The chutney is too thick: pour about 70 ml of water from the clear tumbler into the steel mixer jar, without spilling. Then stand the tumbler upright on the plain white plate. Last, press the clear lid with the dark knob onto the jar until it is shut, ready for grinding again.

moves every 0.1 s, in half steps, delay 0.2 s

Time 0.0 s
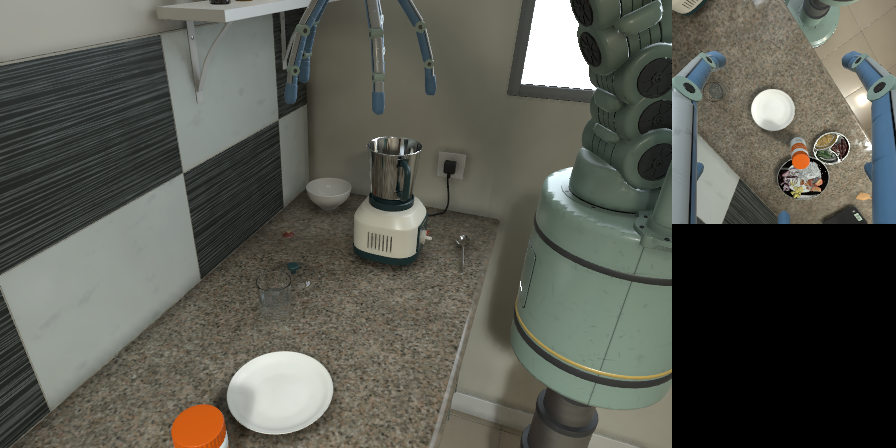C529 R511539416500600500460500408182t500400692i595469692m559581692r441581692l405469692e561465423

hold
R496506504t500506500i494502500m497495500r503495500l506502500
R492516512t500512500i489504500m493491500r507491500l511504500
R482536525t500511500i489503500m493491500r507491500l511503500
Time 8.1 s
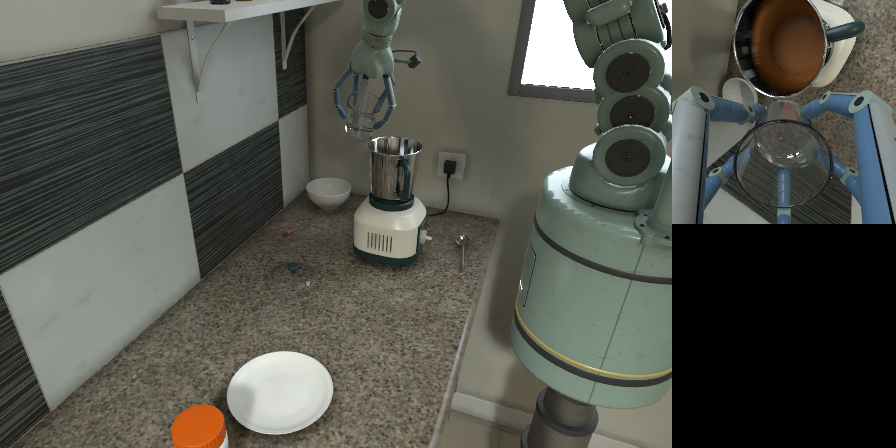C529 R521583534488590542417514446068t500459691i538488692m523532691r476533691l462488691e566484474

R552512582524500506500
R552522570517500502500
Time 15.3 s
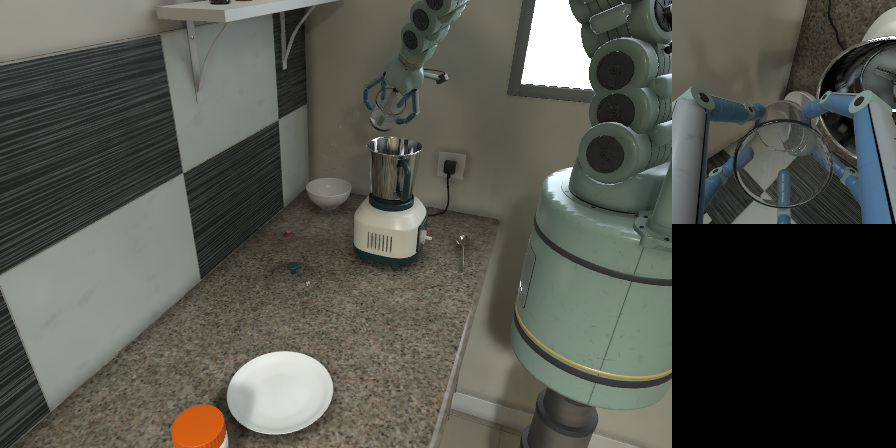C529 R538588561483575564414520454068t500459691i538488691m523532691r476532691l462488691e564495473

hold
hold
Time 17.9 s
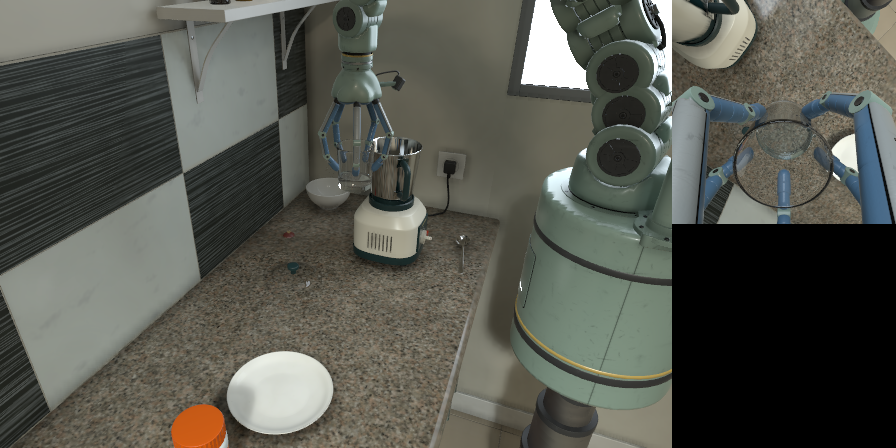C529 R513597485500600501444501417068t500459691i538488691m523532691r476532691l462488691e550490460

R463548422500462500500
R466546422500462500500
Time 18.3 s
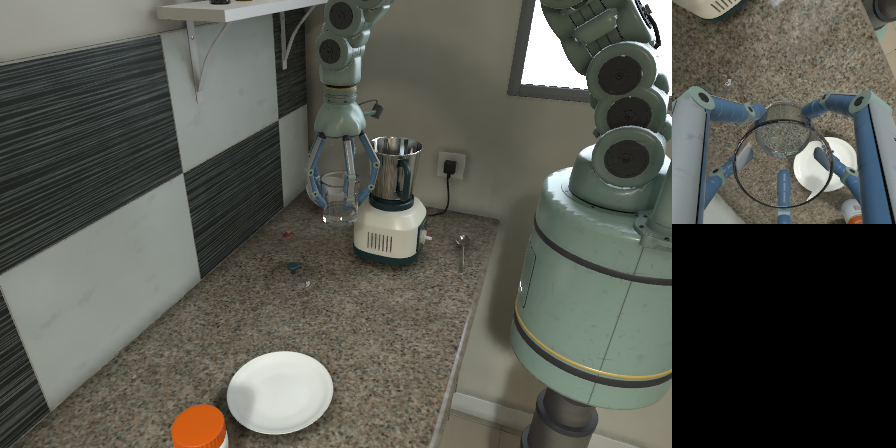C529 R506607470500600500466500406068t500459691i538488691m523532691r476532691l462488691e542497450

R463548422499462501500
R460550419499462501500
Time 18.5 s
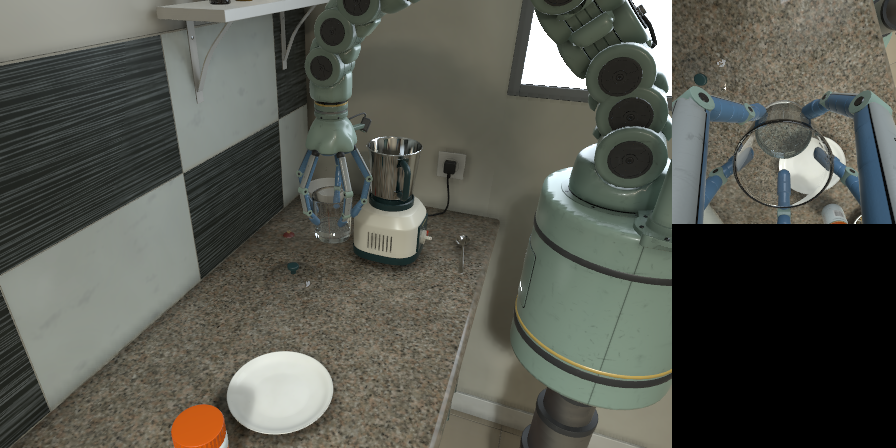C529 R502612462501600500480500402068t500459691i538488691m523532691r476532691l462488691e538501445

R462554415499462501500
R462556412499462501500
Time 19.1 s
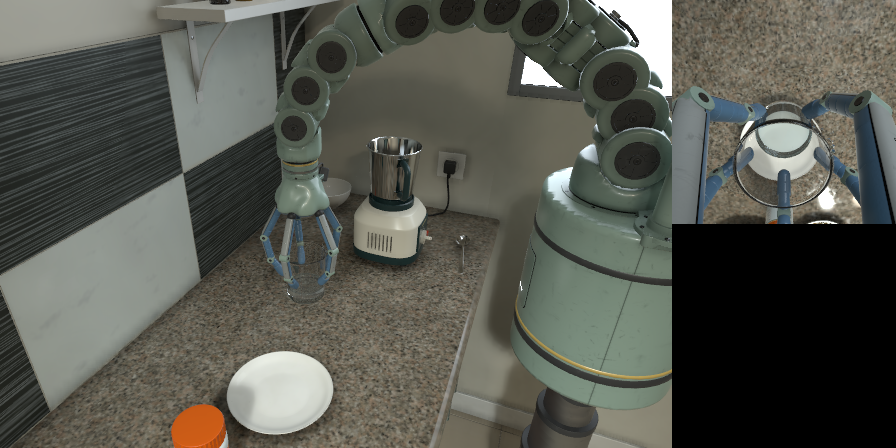C529 R489630433501600500525500403068t500459691i538488691m523532691r476532691l462488691e527517431

R464574428497484503500
R471586443499488504500
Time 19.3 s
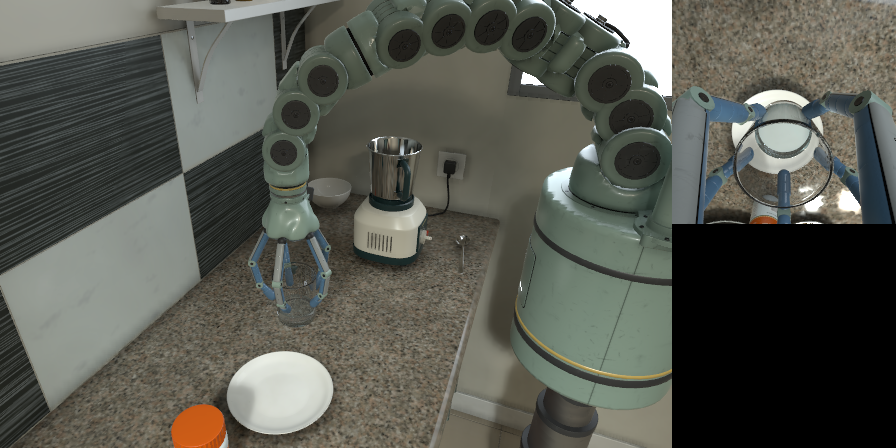C529 R484636424501600501535500406068t500459691i538488691m523532691r476532691l462488691e524525427

R485594464
R492590482497498503500
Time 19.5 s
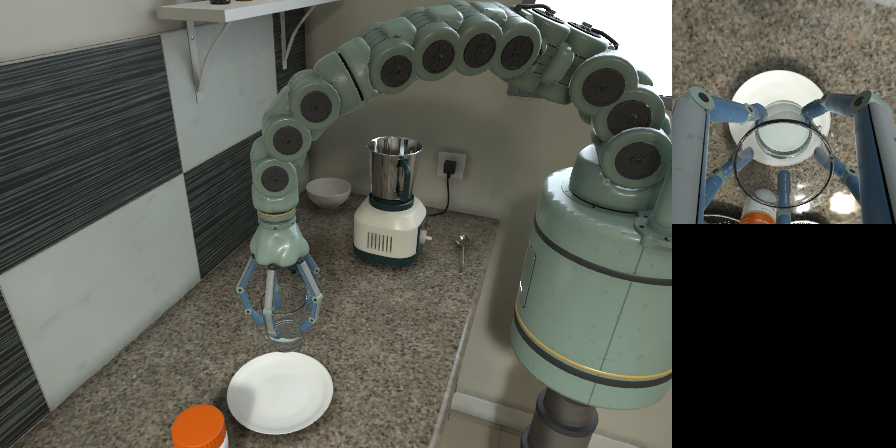C529 R480644416501600500541500409068t500459691i538488691m523532691r476532691l462488691e520534424

R497568494499500501500
R499544501
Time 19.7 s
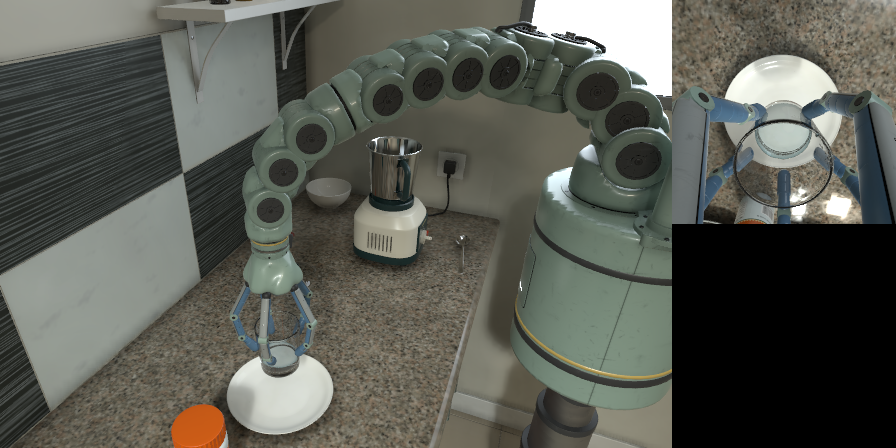C529 R478654412501600501544500410068t500459691i538488691m523532691r476532691l462488691e518544423

R502520504
hold
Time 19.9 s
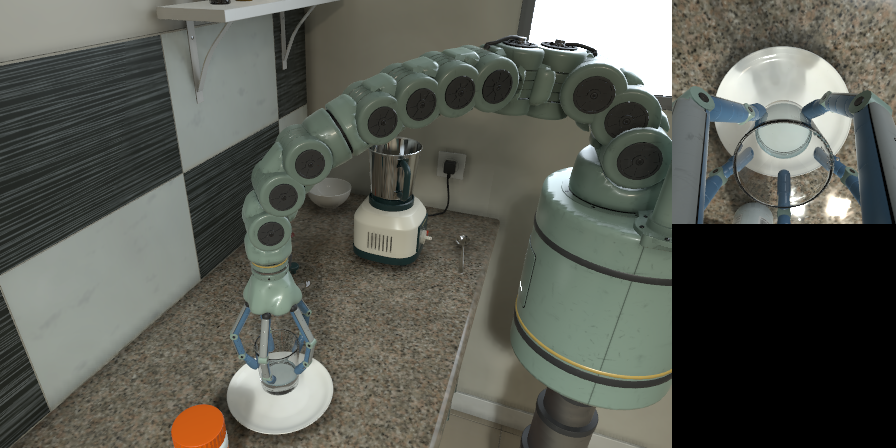C529 R478662411501600500544499410068t500459691i538488691m523532691r476532691l462488691e517551423

hold
hold
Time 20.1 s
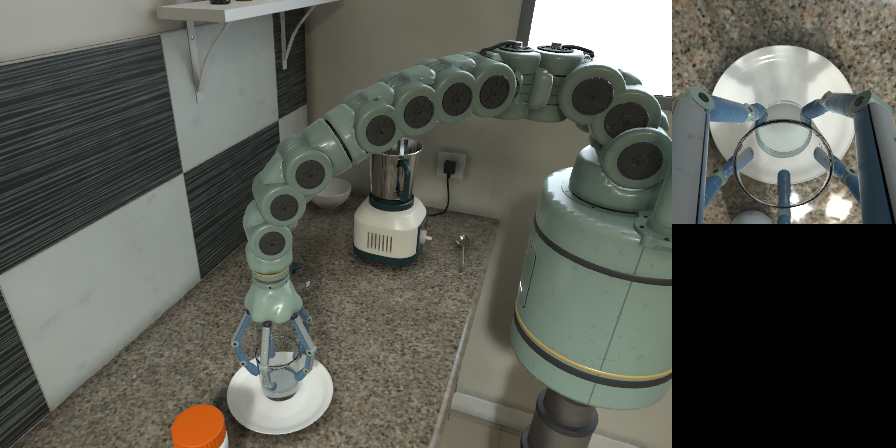C529 R478665411500600500544500410068t500459691i538488691m523532691r476532691l462488691e516553423

hold
R500502500499500501500
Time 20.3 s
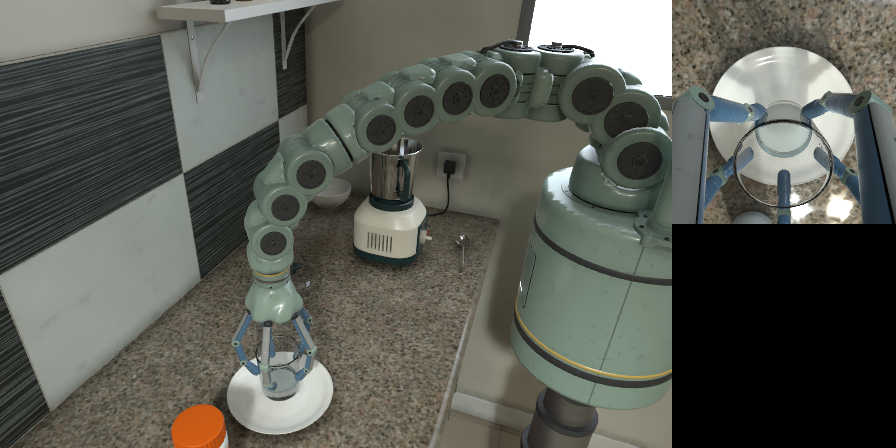C529 R478665411500600500544500410068t500459691i538488691m523532691r476532691l462488691e517553424

R500508500
R500510500
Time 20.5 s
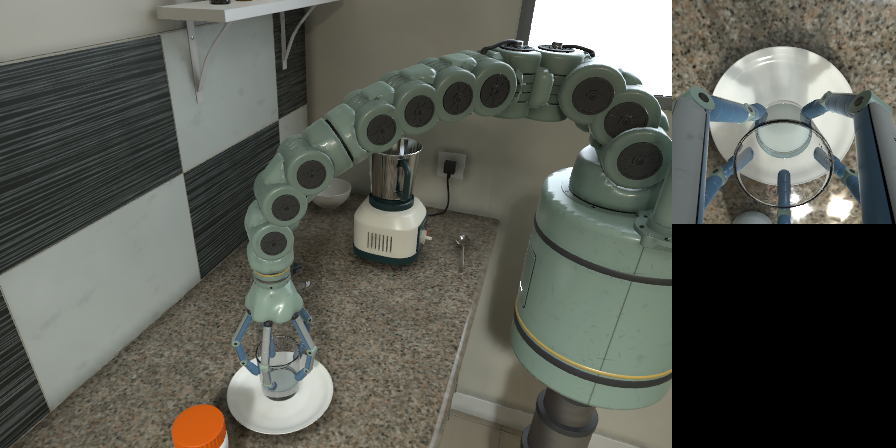C529 R478665411500600500544500410068t500459691i538488691m523532691r476532691l462488691e517553424

R500508500
R500508500
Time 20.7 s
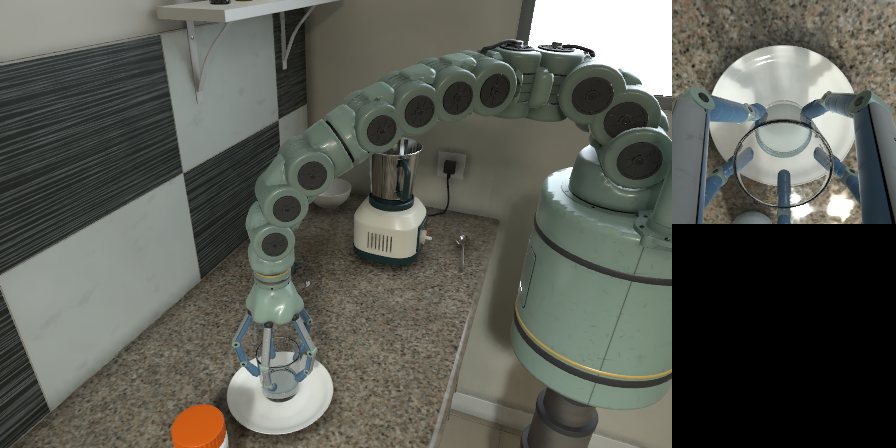C529 R478666411499600499544500410068t500459691i538488691m523532691r476532691l462488691e517554424

R500510500
R500512500
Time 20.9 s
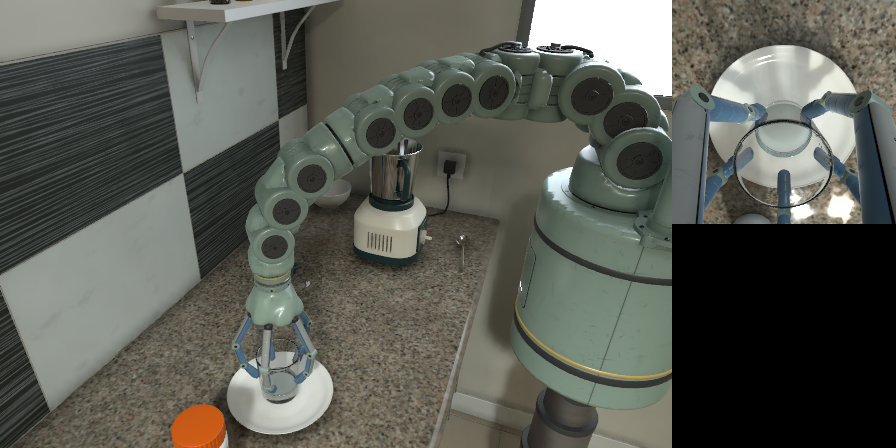C529 R478667411499600499544500410068t500459691i538488691m523532691r476532691l462488691e517555424

R503510500
R503510500
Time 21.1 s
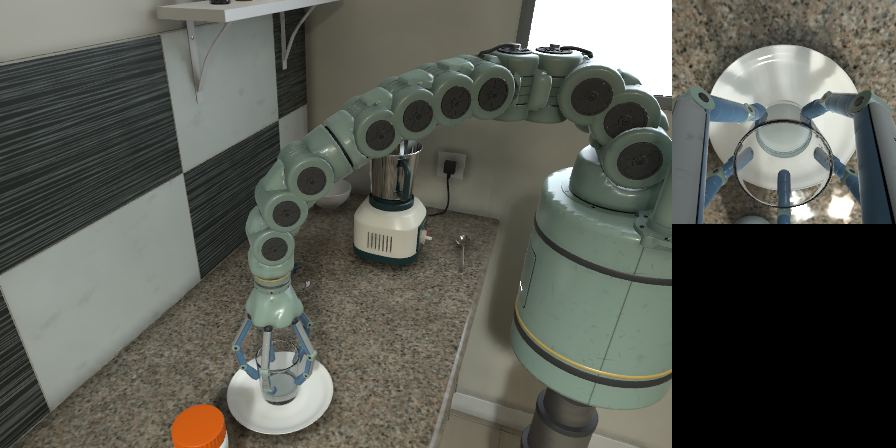C529 R477668411499600499544500410068t500459691i538488691m523532691r476532691l462488691e516556424

R501508499
R500498500
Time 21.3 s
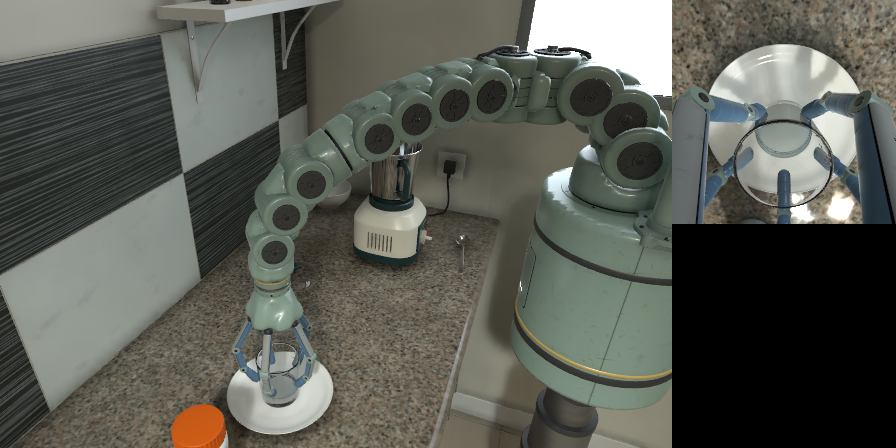C529 R477669411499600499544500410068t500459691i538488691m523532691r476532691l462488691e516557424

hold
hold
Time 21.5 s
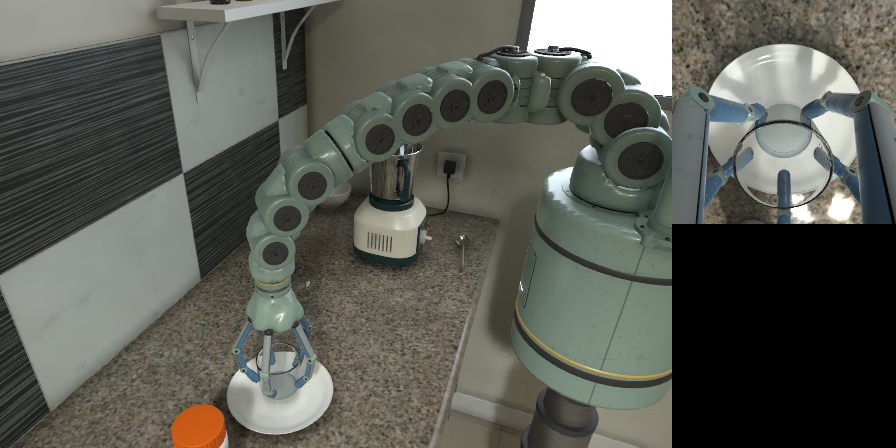C529 R477669411499600500544500410068t500459691i538488691m523532691r476532691l462488691e516557424

hold
hold
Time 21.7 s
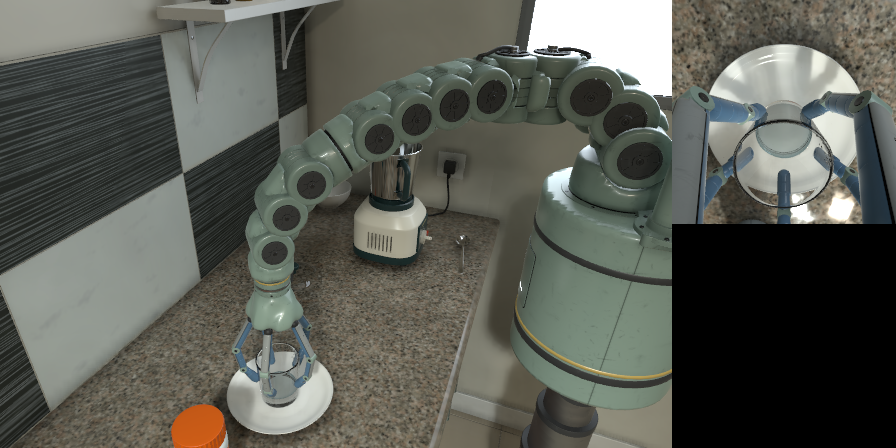C529 R477669411499600500544500410068t500459691i538488691m523532691r476532691l462488691e516557424

hold
R501500499t500517496i477507494m487482495r513481495l523507494
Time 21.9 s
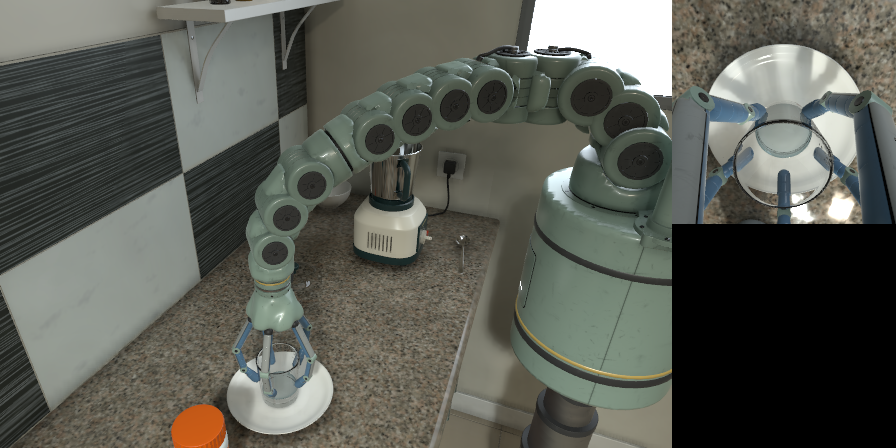C529 R477669411499600500544500410068t500459691i538488691m523532691r476532691l462488691e516557424

Rt500505499i493502499m496495499r504494499l507502499
Rt500499500i501500500m500501500r500501500l499500500
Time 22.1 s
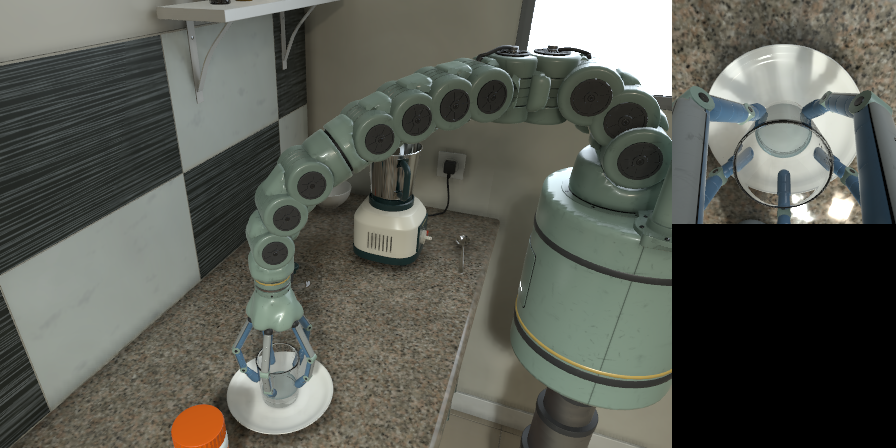C529 R477669411499600500544500410068t500459691i538488691m523532691r476532691l462488691e516557424

Rt500499500i501500500m501501500r499501500l499500500
R501500501t500499500i501500500m501501500r499501500l499500500
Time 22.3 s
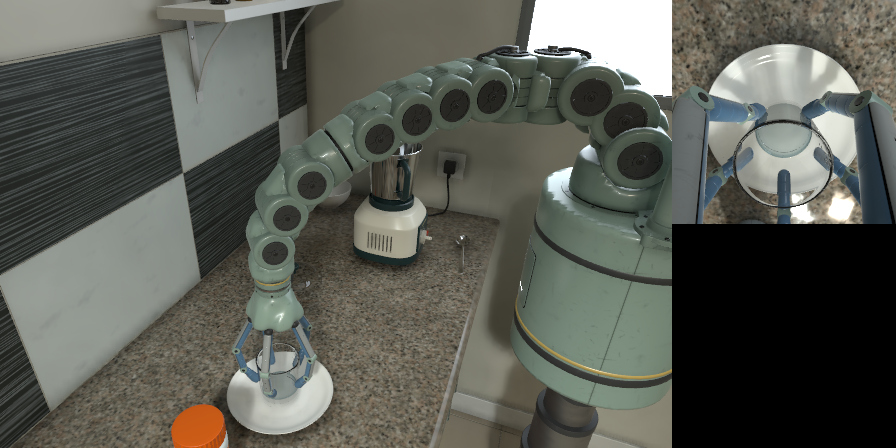C529 R478669411499600500544500410069t500459691i539487692m524533691r476533691l461487692e516557424

Rt500498500i502499500m501502500r499502500l498499500
Rt500494500i506498500m503505500r496505500l494498500
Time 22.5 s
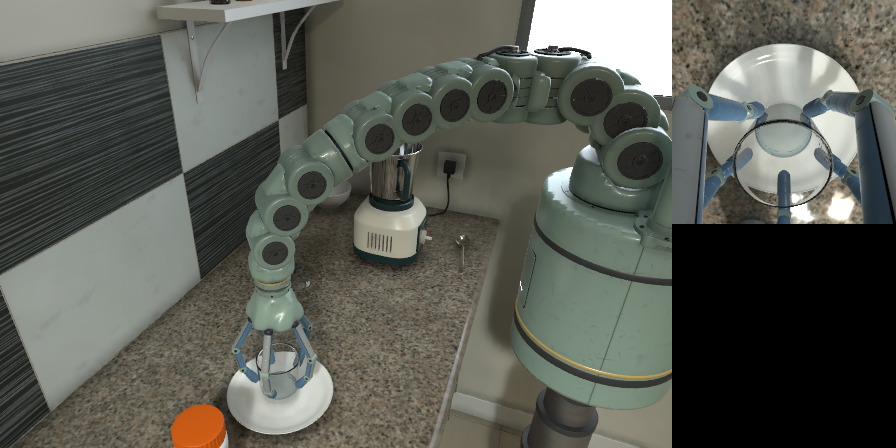C529 R478669411499600500544500410072t500457692i540487692m524534691r475534691l459487692e516557424

R500500500t500492500i509497500m505507500r495507500l491497500
Rl494498500
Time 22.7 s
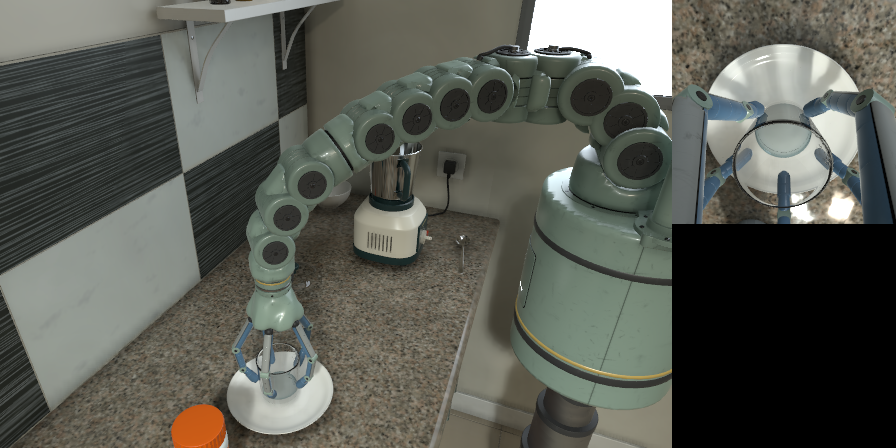C529 R478669411499600499544500410074t500456692i541487692m525534691r475535691l458487692e516557424

Ri503499500
Rm501502500
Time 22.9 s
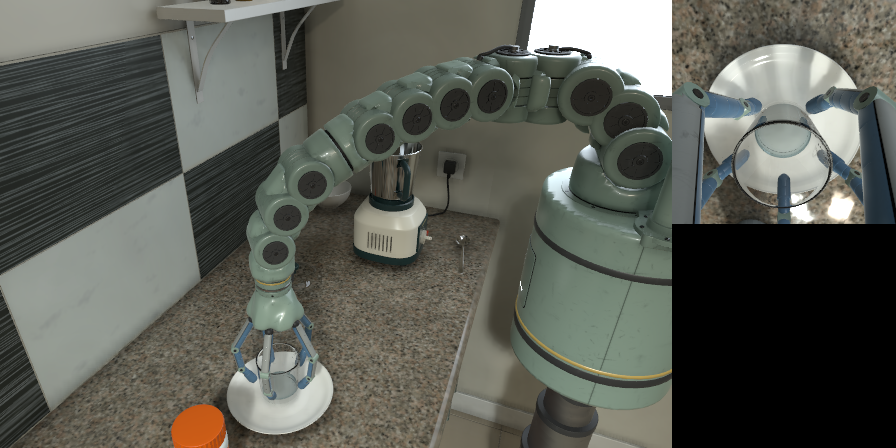C529 R478669411499600499544500410081t500452692i544486692m527537691r473538691l455485692e516557424

hold
R500496500
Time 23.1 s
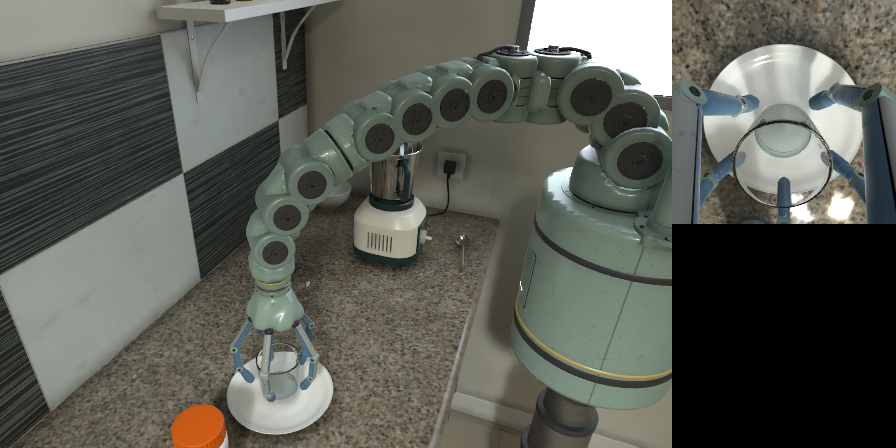C529 R478669411499600499544500410090t500448692i549484692m530541691r470541691l451484692e516557424

R500488500
R500474500
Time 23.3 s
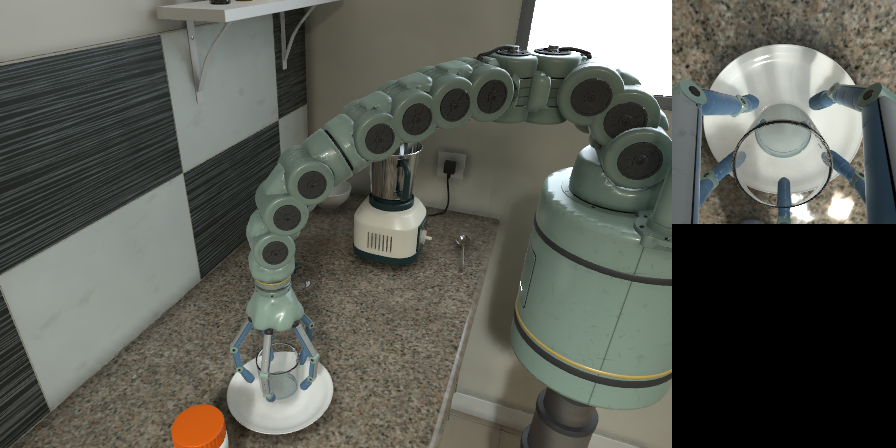C529 R478669411499600499544500410090t500448692i549484692m530541691r470542691l451484692e516557424

R500448500
R499424504
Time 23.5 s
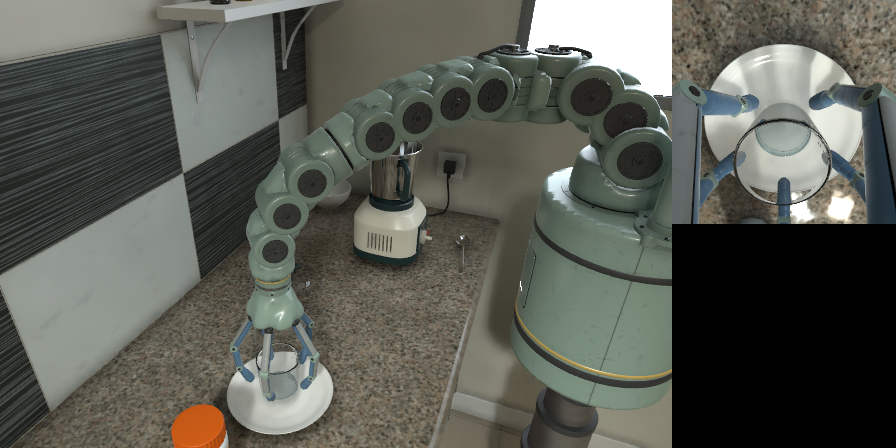C529 R478668411499600499544500410091t500448692i549484692m530542691r470542691l451484692e516556424

R496412521500502500500
R499422540
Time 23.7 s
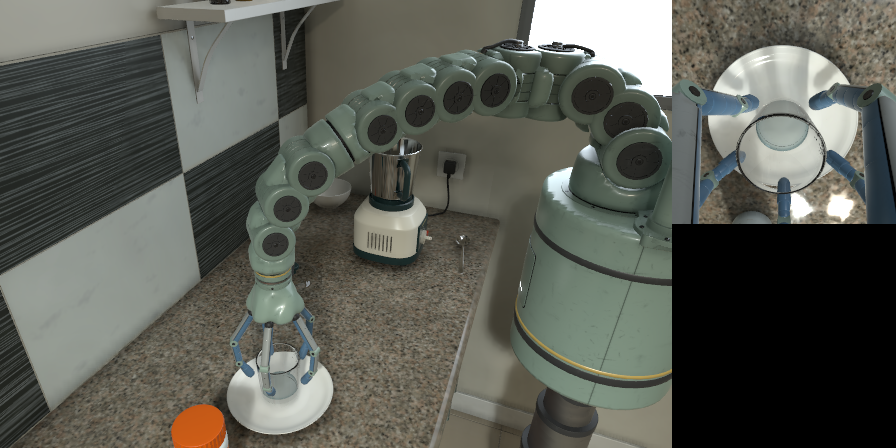C529 R478664411499600499544500410091t500448692i549484692m530542691r470542691l451484692e517552424

R498450572500506500500
R499480595500512500500
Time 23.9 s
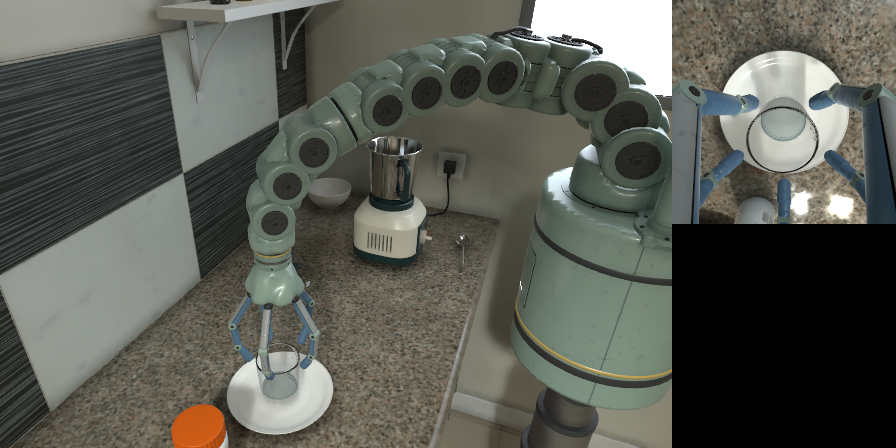C529 R478655413499600500543500410091t500448692i549484692m530542691r470542691l451484692e519544424

R498494605500518500500
R501500605501520501500
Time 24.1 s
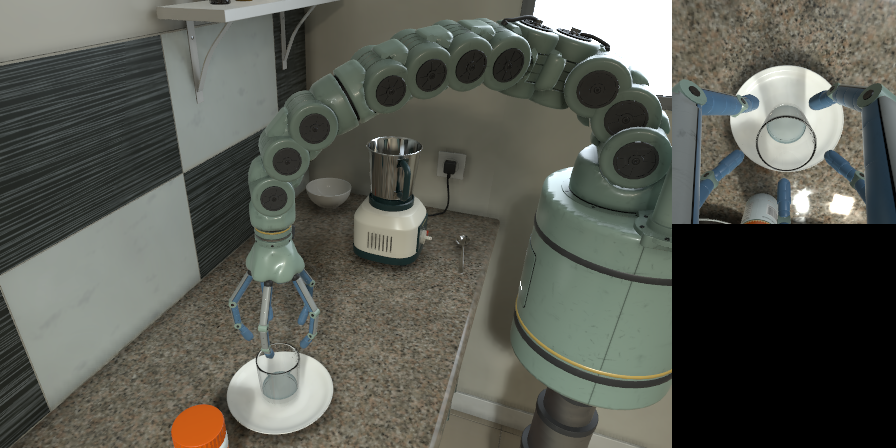C529 R478649419498600500542500409091t500448692i549484692m530542691r470542691l451484692e520538428

R502502606501524501500
R502500606501526501500
